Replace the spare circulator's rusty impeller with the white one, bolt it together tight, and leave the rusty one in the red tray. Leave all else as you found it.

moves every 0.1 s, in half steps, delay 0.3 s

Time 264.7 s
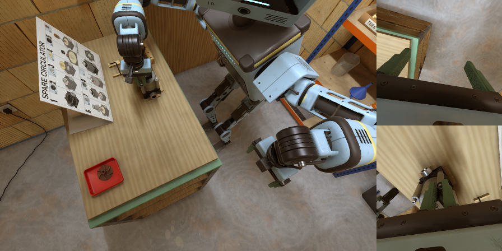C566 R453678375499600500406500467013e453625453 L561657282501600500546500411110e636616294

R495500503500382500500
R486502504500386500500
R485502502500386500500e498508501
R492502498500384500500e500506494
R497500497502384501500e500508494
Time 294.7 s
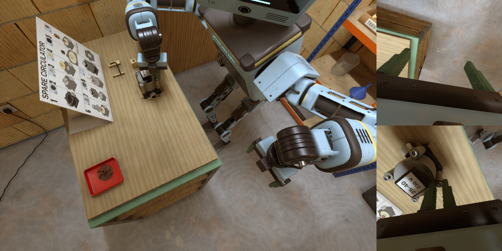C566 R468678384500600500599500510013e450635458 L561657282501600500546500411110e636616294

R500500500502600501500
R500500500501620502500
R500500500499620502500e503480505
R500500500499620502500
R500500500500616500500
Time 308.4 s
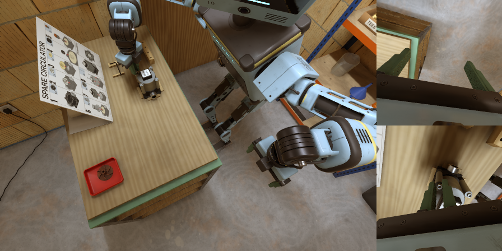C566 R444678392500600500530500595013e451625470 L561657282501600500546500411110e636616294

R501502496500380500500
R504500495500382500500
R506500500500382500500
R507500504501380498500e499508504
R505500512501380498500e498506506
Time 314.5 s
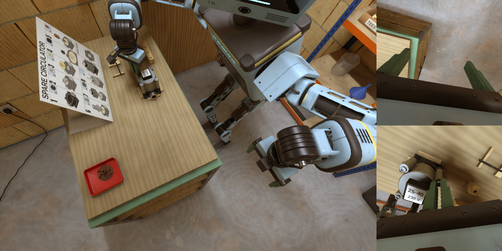C566 R445678393500600501424500565007e450628470 L561657282501600500546500411110e636616294

R494502498501620502500e504486501
R494502498501620502500
R494502500501620502500
R496502501499612502500e506480502
R496502501500570500500
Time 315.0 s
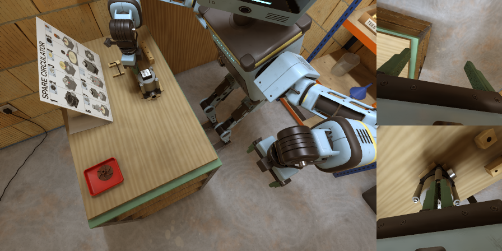C566 R445678392501600500524499597007e451625470 L561657282501600500546500411110e636616294

R496502501500526500500
hold
hold
R495502503502548501500
R495502503502582501510
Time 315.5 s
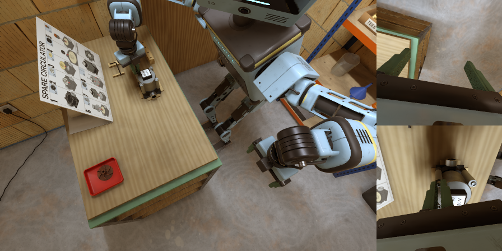C566 R445678392501600500578499563007e452623470 L561657282501600500546500411110e636616294

R494502505501520502506
R492502506499432502500
R495500503500388500500
R496500501500380500500e497510497
R499500498500380500500
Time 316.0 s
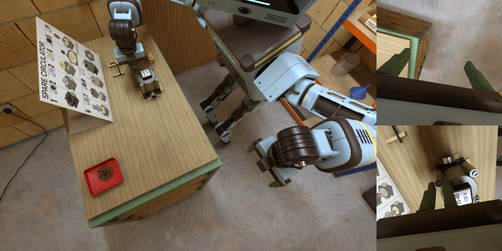C566 R444678393500600500589500546013e452623470 L561657282501600500546500411110e636616294

R499500496500380500500
R499500496500380500500
R499500496500380500500
R501500496500380500500e498508493
R503500497500380500500
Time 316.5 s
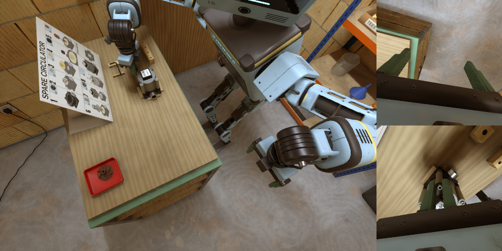C566 R444678392500600500498500600013e451627469 L561657282501600500546500411110e636616294

R504500499500382500500
R505500504500382500500
R504500507500380500500e498508508
R502500509500380500500
R496500505501382498500
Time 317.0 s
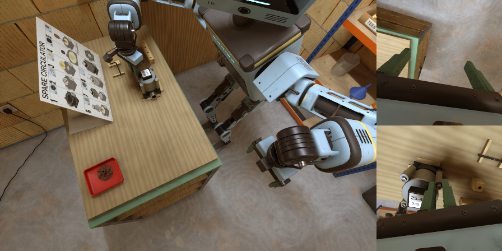C566 R444678392500600501410499543013e450630469 L561657282501600500546500411110e636616294

R495502503501384498500
R496500499500386500500e499506498
R496500499500388500500
R497498497500384500500
R499500496501382498500
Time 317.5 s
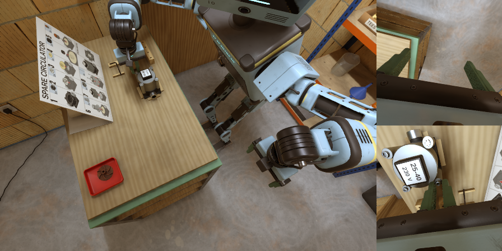C566 R444678393500600500420500439013e449633470 L561657282501600500546500411110e636616294

R503502497501382498500e499504496
R507502498500384500500
R506498500500420500500
R504500501500466500500
R500500500
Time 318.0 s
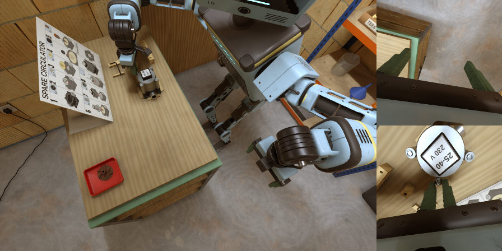C566 R444678392500600500516500401013e449635469 L561657282501600500546500411110e636616294

hold
R500500500500504500486
R500500500500540500500
R500498500500588500500
R500498500500614500500e502488501
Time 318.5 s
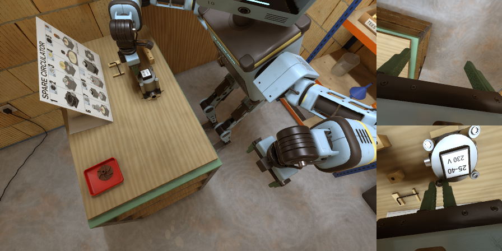C566 R445678392500600500540500408010e449635469 L561657282501600500546500411110e636616294

R500498500500618500500
R501498498500620500500
R501498498500620500500
R499498498499620502500e502486501
R499498498499620502500
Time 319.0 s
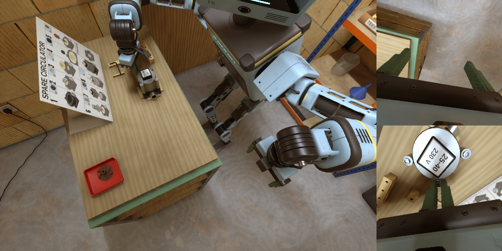C566 R445678393500600500457500410008e449633469 L561657282501600500546500411110e636616294

R499498498499620502500
R499498498499618502500e500488500
R497498497499620502500
R497498497499620502500e504482499
R497498497499620502500
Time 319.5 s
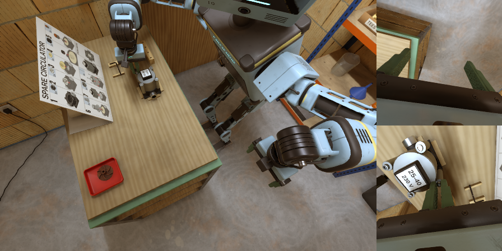C566 R445678393500600501400500499008e450631469 L561657282501600500546500411110e636616294

R497500497499620502500
R497500497501620502500
R496500499501620502500
R496500499499620502500e504482499
R496500499499620502500
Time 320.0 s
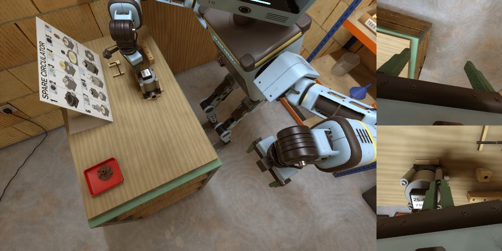C566 R445678393501600500455500589008e450628469 L561657282501600500546500411110e636616294

R496500499501620502500
R496500499501620502500
R496500501500620500500
R496500501500612500510e506478500
R495500503502540501504
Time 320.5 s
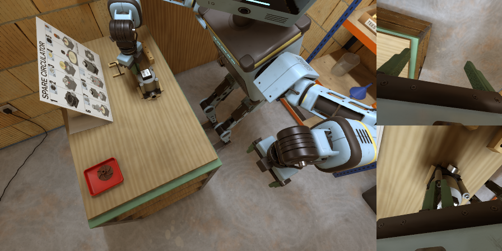C566 R445678392501600500560499580008e451624470 L561657282501600500546500411110e636616294

R494500506502446501500
R494500505500394500500
R496500501498382499500
R497500497500380500500
R499500496500380500500e497510495
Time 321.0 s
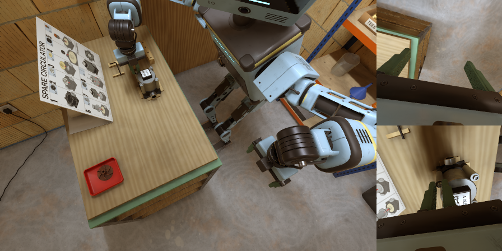C566 R444678393501600500579499561012e452623470 L561657282501600500546500411110e636616294

R499500496500380500500
R501500496500380500500
R501500496500380500500
R501500496498380499500e499506498
R504500499500380500500
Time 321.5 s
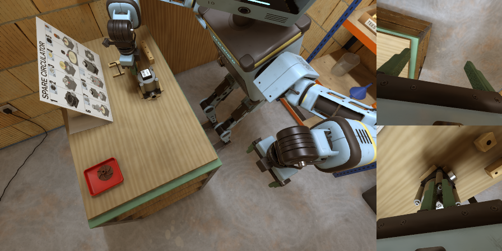C566 R444678392500600501481499598012e451627469 L561657282501600500546500411110e636616294

R508500502500380500500
R505500506500382500500
R500502508501382498500
R496500507501382498500e499508510
R494500505500384500500
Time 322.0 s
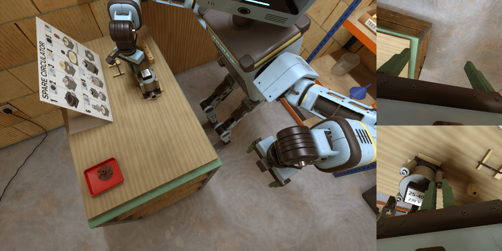C566 R445678392499600500401499515012e450630469 L561657282501600500546500411110e636616294

R496500501498386499500
R496502499501386498500
R497500497500384500500
R500498494500382500500e499504496
R503500497500382500500
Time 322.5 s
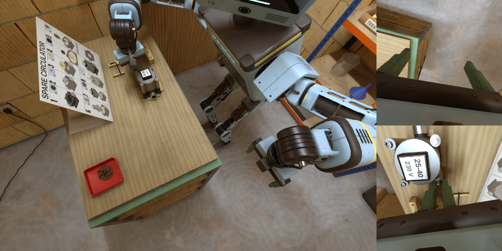C566 R444678393500600500431500427012e449634470 L561657282501600500546500411110e636616294

R507500498500382500500
R506500500500412500500
R502500499500458500500
R500500500
hold
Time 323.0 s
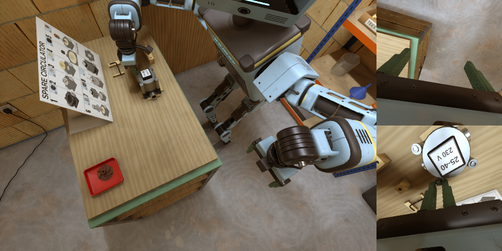C566 R444678392500600499531499405012e449636469 L561657282501600500546500411110e636616294

R500500500500502500487
R500500500500532500500e501492502
R500500500500578500500
R500500500500608500500
R500500500500618500500
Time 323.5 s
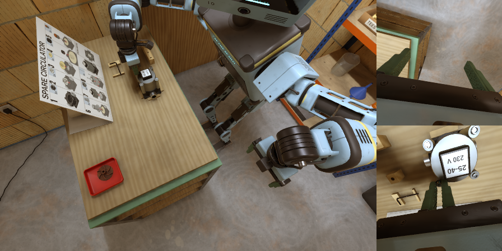C566 R445678392500600499532499405008e449635469 L561657282501600500546500411110e636616294

R501500498500620500500e502488501
R501500498500620500500
R501500498500620500500
R499500498500620500500
R499500496499620502500e502486501
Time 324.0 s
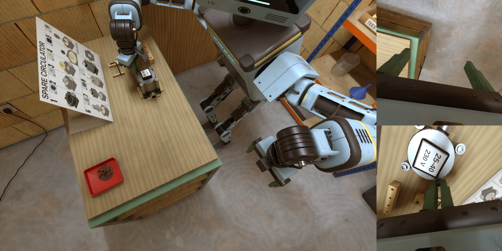C566 R445678393500600500441500419007e449633469 L561657282501600500546500411110e636616294

R499500496499620502500
R497500495499620502500
R497500495499618502500
R497500497499620502500e504484501
R497500497499620502500
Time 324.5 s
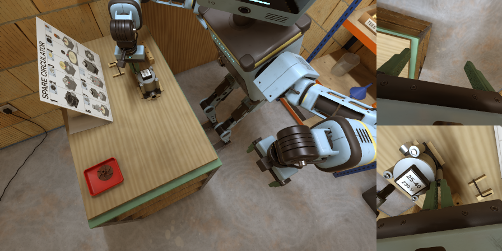C566 R445678393500600501401500517007e450630469 L561657282501600500546500411110e636616294

R495500496499620502500
R495500496499620502500
R494500498501620502500e505480497
R494500498501620502500
R494500498501620502500
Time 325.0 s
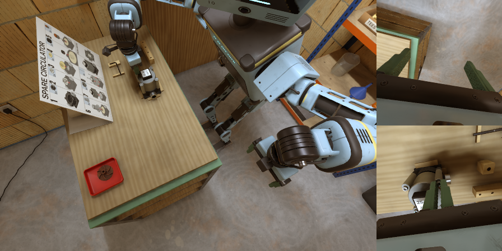C566 R445678393501600501471500596007e451627470 L561657282501600500546500411110e636616294

R496500499499620502500
R496500501499620502500
R496500501501618502510
R495500503502558501506
R494500505500464500500e499502502
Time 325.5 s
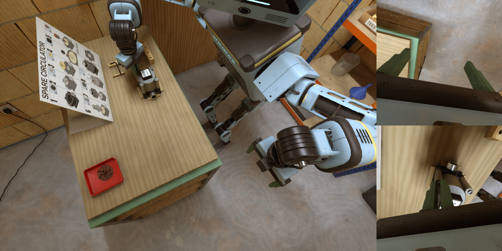C566 R445678392501600499573499568007e452623470 L561657282501600500546500411110e636616294

R494502505500400500500
R496500501500382500500
R497500497500380500500e497508495
R499500498500380500500
R499500496500380500500
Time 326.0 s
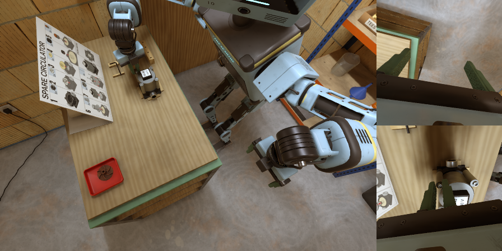C566 R444678393501600500567499574013e451625470 L561657282501600500546500411110e636616294

R499502496500380500500
R502500494500380500500
R503500497498380499500
R504500499500380500500e498510499
R505500504500382500500
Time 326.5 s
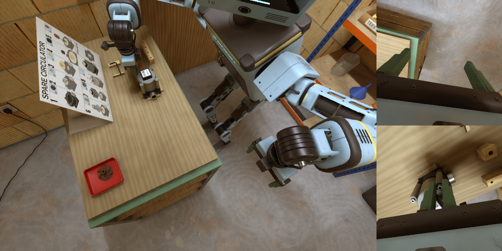C566 R444678392500600501463499593013e450628469 L561657282501600500546500411110e636616294

R505500506500382500500
R502500509500380500500e498506508
R498500508501382498500e500504508
R494500505501384498500e499510504
R496500501500386500500
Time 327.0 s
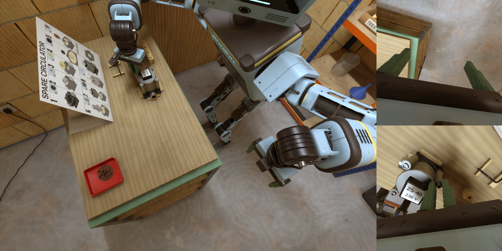C566 R445678392499600500400499509013e450631470 L561657282501600500546500411110e636616294

R497500497498386499500
R497500497500386500500e499508498
R497500495500384500500
R501500496500382500500
R507502498501380498500e499504496
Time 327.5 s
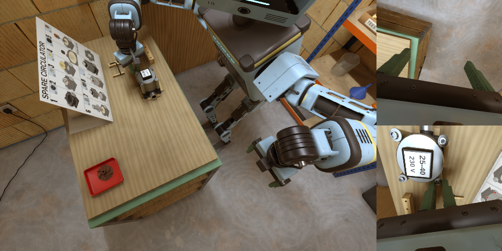C566 R444678393500600500445499417013e449634470 L561657282501600500546500411110e636616294

R507500498500402500500
R504498499500448500500
hold
hold
R500500500500550500486
